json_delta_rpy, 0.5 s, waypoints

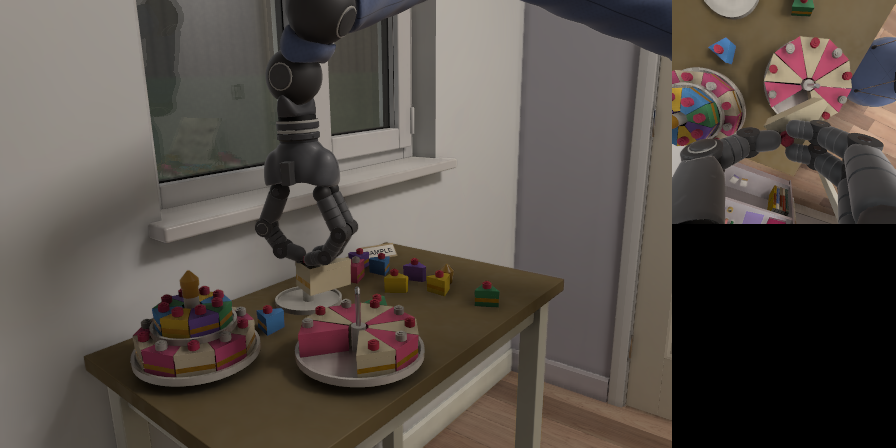R 820 56 188, -2 0 -100, -99 15 2, 5, tips 0 -15 158, 15 12 160, -15 13 160. Base. Camera 595 790 441, 23 -94 -25, -97 -23 -4

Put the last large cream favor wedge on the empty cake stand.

{"arm": {"position": {"x": 4.9, "y": 11.5, "z": -69.0}, "rotation": {"roll": 0.0, "pitch": -0.3, "yaw": 4.6}, "grip": 0.00, "thumb": {"thumb_x": 0.0, "thumb_y": 4.0, "thumb_z": -2.0}, "index": {"index_x": 0.0, "index_y": -4.1, "index_z": -2.1}, "middle": {"middle_x": 0.0, "middle_y": -4.0, "middle_z": -2.0}}, "base": {"forward": 0.1, "left": 0.0, "turn_left": 0.0}}
